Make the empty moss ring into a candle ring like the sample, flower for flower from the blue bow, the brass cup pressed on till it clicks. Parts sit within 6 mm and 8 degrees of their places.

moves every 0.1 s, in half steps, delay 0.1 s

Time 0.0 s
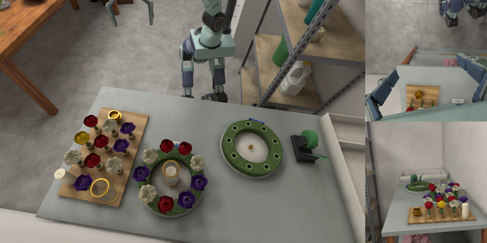C558 R451612437500600500598500519138e515563494

hold
B501499500
B502495500
B505490500
B508485500
B510481500
B512476500
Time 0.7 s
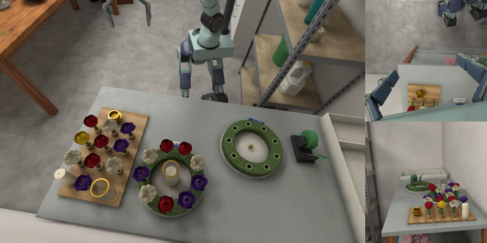C558 R448612435500600499598501519138e512563491

B514472499
B515469499
B517467499
B518466500
B519463500
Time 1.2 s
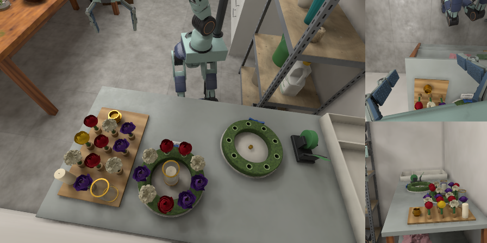C558 R436612426500600500598500519138e499563481

B519463500
B518463499
B518464499
B518465500
B517468500
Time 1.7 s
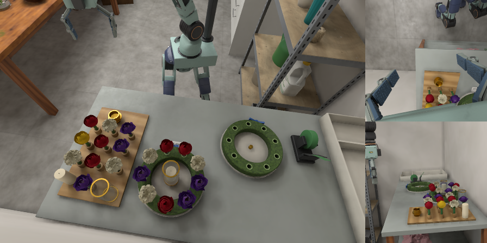C558 R416612411500600499598501519138e481563467

B515470500
B513473499
B511477499
B510481500
B508485500
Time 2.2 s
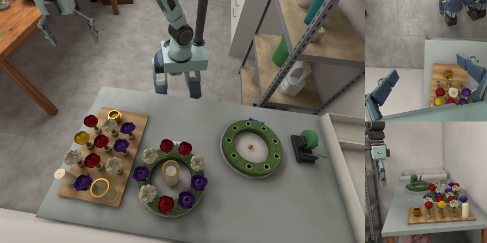C558 R402612400500600500598500518138e467563457

B505490500
B502495500
hold
hold
R503502497500500500460
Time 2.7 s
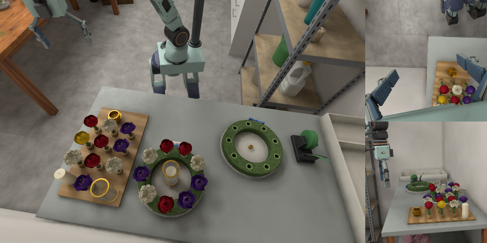C558 R398612397500600500598500518138e462563453

R513510488498504499460
R528520474496508499460
R545532460492516501460
R557540449489522501460
R564544444486524498460
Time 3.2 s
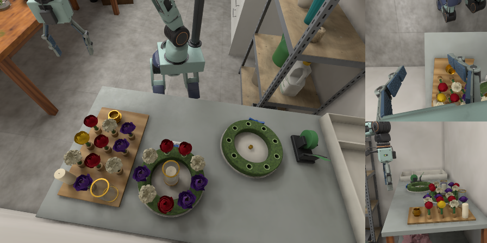C558 R404617392500600496599501512099e466562454

R564544444486526498500
R564544444484530500500
R565544443483530501500
R563544443485528503500
R563544443485526503500
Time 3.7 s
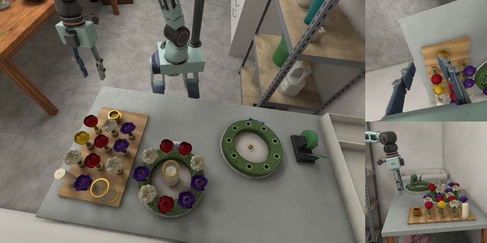C558 R419628378498599485599500489059e477558458

R559540448487522502500
R552534455490518502500
R539528465493510502500
R524518478497504500500
R512508489
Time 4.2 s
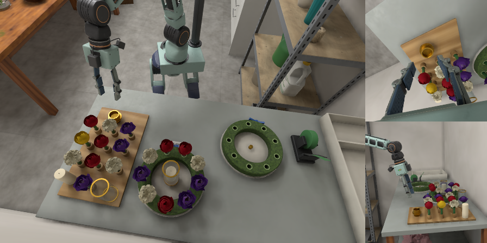C558 R435639364491596474595500468059e482557458

hold
hold
hold
hold
R492516491
R486534480
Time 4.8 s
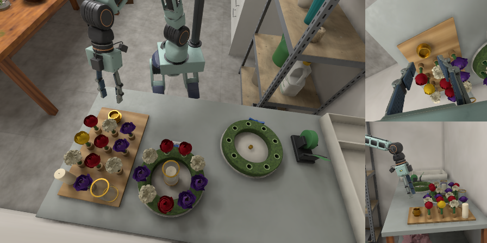C558 R437640362491596474595500467059e482557457

R484546473
R487552475
R492556485499500502500
R495558493
R498558499
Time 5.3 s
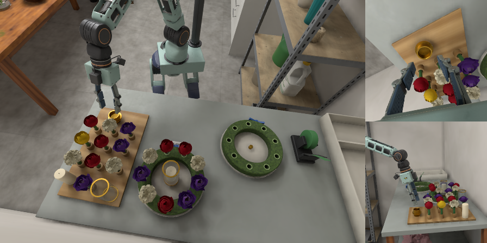C558 R434651357491596474595500467059e477560450

R500556500
R500544500
R500530500
hold
R500504500
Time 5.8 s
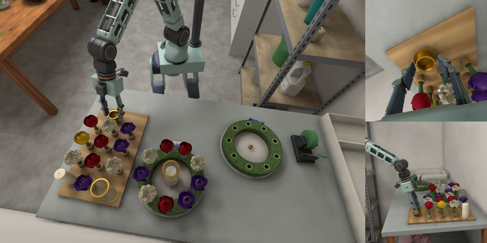C558 R433665356491596474595500467059e474562446

hold
R500500500500502500479
hold
hold
hold
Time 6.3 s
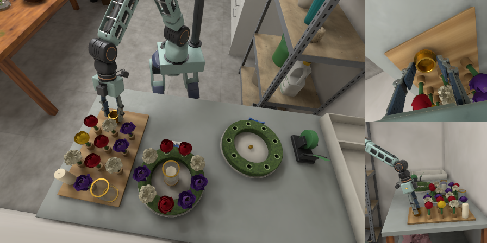C558 R433665356491596474594500467054e474562446

hold
hold
R500504500500498500492
hold
R500504500500500500500
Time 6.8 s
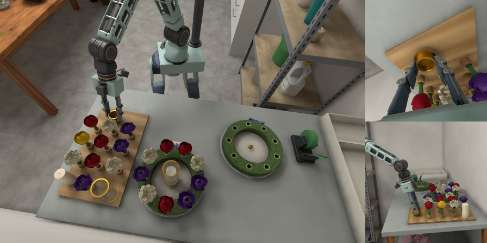C558 R433665356491596474594500467044e474562446

hold
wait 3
R500488500
R500472500
R500472500
hold
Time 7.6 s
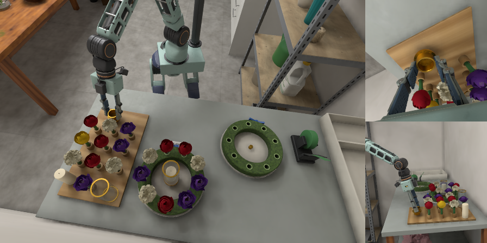C558 R433662356491596474594500467044e475561447

hold
hold
R500476500
R500448500
R500420500500496500500
R500408500500494500500
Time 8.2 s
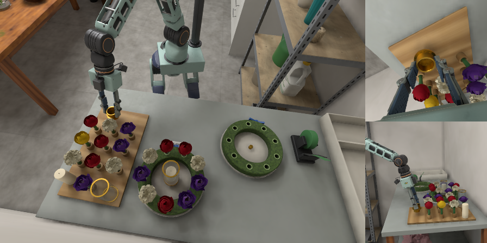C558 R433656356491596473594500467044e477560449

R503408500500492500500
R510418498500492500500
R524438494500492500500
R539458494500494500500
R558478492500492500500
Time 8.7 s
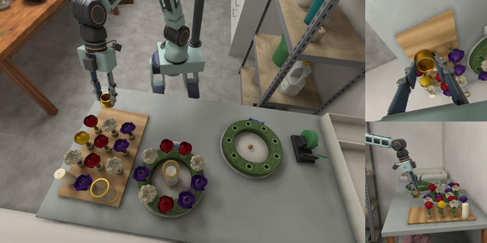C558 R435635356492596473596500473044e480558453

R574490488500490500500
R588504487501490498500
R598508485501488498500
R601510484500486500500
R602510483500486500500
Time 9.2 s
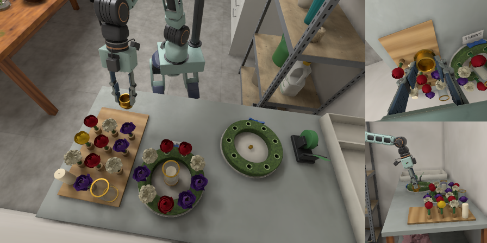C558 R457632353495596473598500482044e486557455

R602512486500486500500
R604510484498484499500e507500498
R604510484498484499500
R604510484501484498500
R604510484501484498500
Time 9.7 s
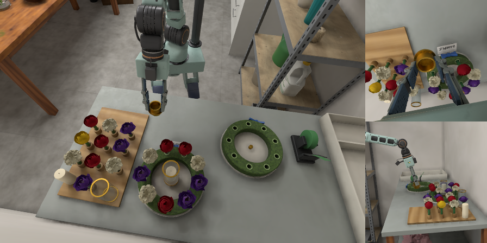C558 R485635348498596472600501496044e489557455

R604510484498484499500
R602510486498484499500
R604510484498486499500
R605512483500486500500
R601510484500484500500
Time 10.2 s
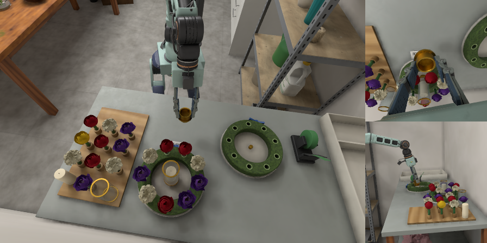C558 R513638344503596472599500510044e492558448

R604510484498484499500
R601510484498486499500
R602510486500486497500
R604512484501486498500
R605512483500486500500
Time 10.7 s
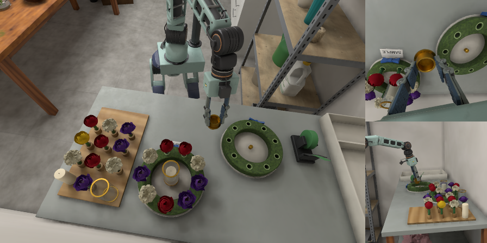C558 R538641340506596473597500523044e498563436

R605512483498488499500e535532448
R601510484498490499500
R600510486498490499500
R600510486498490499500
R586508487498492499500
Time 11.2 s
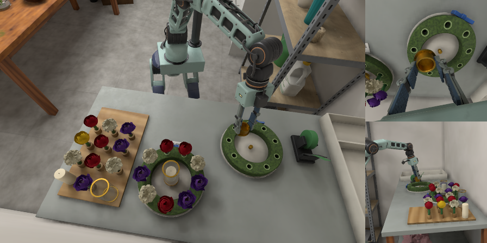C558 R569644335509596474594500534044e509572422

R563506488498494499500
R541504493
R518500497
R506498500
hold
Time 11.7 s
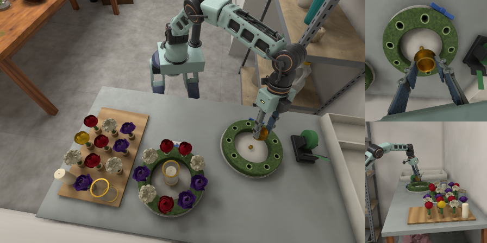C558 R584646333511596474592500538044e519580417

hold
R497514492
R492530482
R490546481
R493548486500498500500
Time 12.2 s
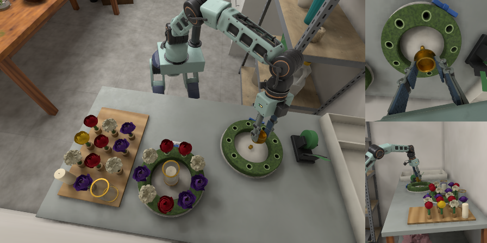C558 R583650330511596474592500538044e518581415

R497550492
R498550496
R498544499
R499536502
R499528502
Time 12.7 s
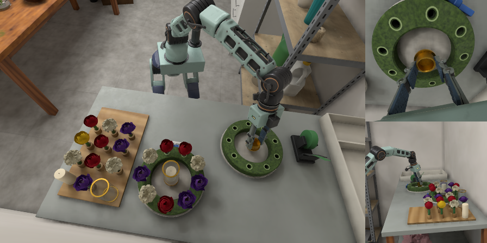C558 R583663329511596474592500539044e518584413

R500524500
R500528500
R500536500
R500544500e499516486
R500552500
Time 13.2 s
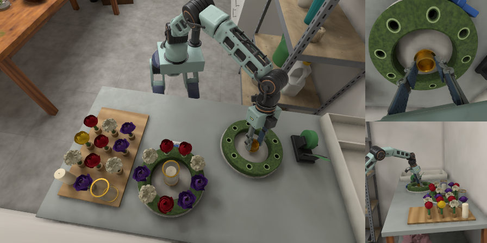C558 R583665329512596473592500539044e518584412

R500556500
R500558500
R500560500
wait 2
R500542500
R500524500
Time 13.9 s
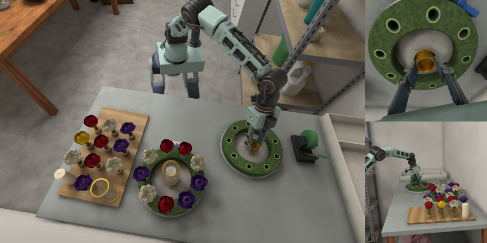C558 R583665329512595472592500539044e517584412

R500510500
R500496500
R500494500
R499494502502502501500
hold
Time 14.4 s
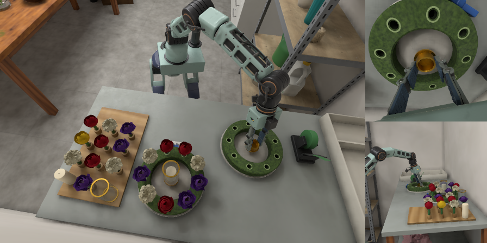C558 R583665329511596475592500539044e517585412

hold
R499494502500500500511
hold
hold
hold
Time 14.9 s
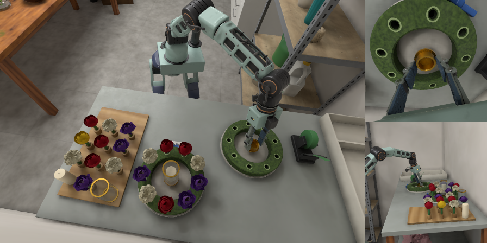C558 R582664329511596475592500539055e517584412

hold
R500502500
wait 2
R500498500
R500488500e501486498
R500472500e501470498
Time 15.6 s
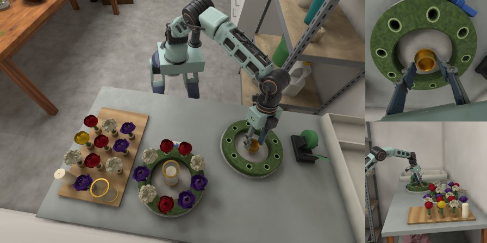C558 R582664329511596475592500539055e517585412

R500458500e500460500
R500450500e500458500
R500450500e500458500
R500458500e500460500
R500460500e501460498
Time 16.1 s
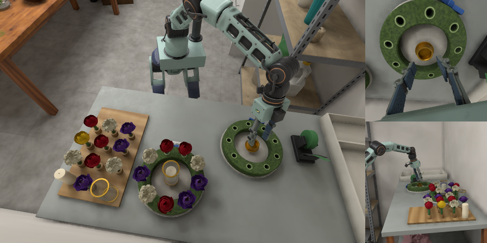C558 R583652329511596475592500539055e517575412

R500462500e501460498
R500460500e501458498
R500460500e501458498
R500460500e500458500
R500460500e500460500
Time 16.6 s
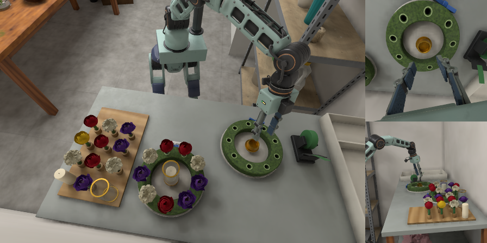C558 R583640329511596475592500539055e518563412

R500466500e501462498
R500476500e500466497
hold
hold
hold
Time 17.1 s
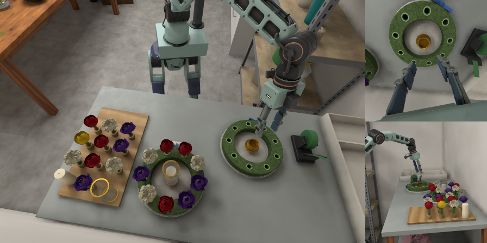C558 R583634329511596475592500539055e517554412

hold
hold
R474500499500504500505
R446500498500510500500
R418498497500516500500
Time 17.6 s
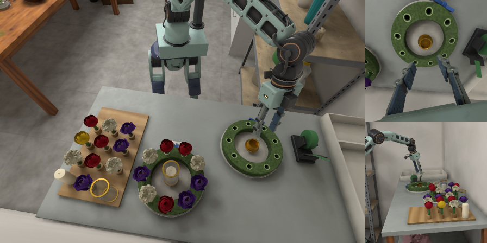C558 R579635329510596475593500537060e516554412

R402498497498520499500
R390498495499522502500
R388498495499524502500
R392498496500526500500
R392498496500528500500
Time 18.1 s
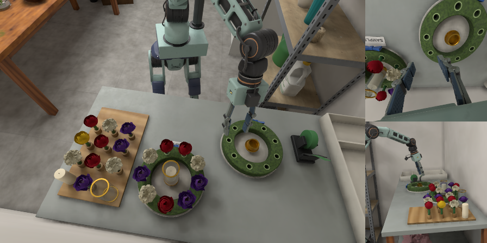C558 R552634328505596472598500518060e505545419

R395498496499530502500e466482521
R395500496499530502500
R394500498499530502500
R395500496499532502500
R396500495499532502500
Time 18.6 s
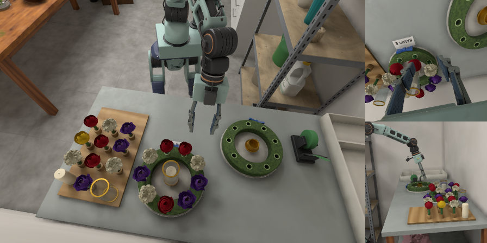C558 R522634327497595470599500490060e496539425

R393498495499532502500
R392498496499532502500
R394500498499532502500
R395500496499530502500
R393498495499530502500
